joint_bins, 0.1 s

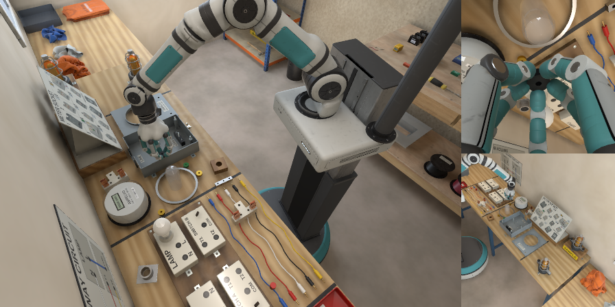R joints 16 42 93 14 53 -129, 605 -107 1106, -5 21 -98, -23 95 22, 20, tips 0 -18 146, 17 -7 146, 11 14 146, -11 15 146, -16 -6 146. Torso joints 904. Base. Camera 587 566 1889, -22 -58 -78, -94 35 0

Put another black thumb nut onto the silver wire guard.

128 128 128 128 128 128 8 128 128 128 128 128 128 128 128 128 128 128 128 128 128 128 128 130 108 128
